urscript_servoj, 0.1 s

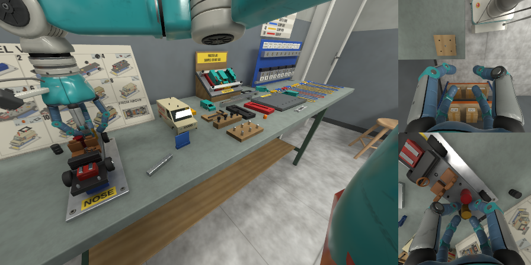R joints 79 19 -68 66 77 -88 67, 523 -36 86, 4 1 -100, 99 -11 4, 26, tips 0 -18 123, 19 0 123, 0 21 123, -19 0 122. L joints 117 81 -105 127 -68 74 -80, 353 279 240, 0 0 -100, -78 -62 0, 44, tips 0 29 123, 29 0 123, 0 -28 123, -29 0 123. Torso joints 485. Base. Head -41 32. Camera 145 -58 251, 64 -55 -53, -65 -76 0
servoj([1.3737, 0.3283, -1.1914, 1.1601, 1.3355, -1.5317, 1.1755]) # right
rq_move(203) # right
set_thumb([0.000, -0.018, 0.123]) # right
set_index([0.019, 0.000, 0.123]) # right
set_middle([0.000, 0.021, 0.123]) # right
set_ring([-0.019, 0.000, 0.122]) # right
servoj([2.0341, 1.4146, -1.8405, 2.2237, -1.1952, 1.2998, -1.4007]) # left
rq_move(166) # left
set_thumb([0.000, 0.029, 0.123]) # left
set_index([0.029, 0.000, 0.123]) # left
set_middle([0.000, -0.028, 0.123]) # left
set_ring([-0.029, 0.000, 0.123]) # left
set_torso([0.485])
set_base([0.000, 0.000, 0.0000])
set_head([-0.7070, 0.5572])

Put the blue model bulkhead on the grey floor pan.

servoj([1.3955, 0.3457, -1.1710, 1.1854, 1.3517, -1.5646, 1.1901]) # right
rq_move(193) # right
set_thumb([0.000, -0.022, 0.123]) # right
set_index([0.023, 0.000, 0.124]) # right
set_middle([0.000, 0.022, 0.123]) # right
set_ring([-0.022, 0.000, 0.123]) # right
servoj([2.0339, 1.4144, -1.8406, 2.2245, -1.1956, 1.2993, -1.3998]) # left
set_middle([0.000, -0.029, 0.124]) # left
set_base([0.000, 0.000, 0.0001])
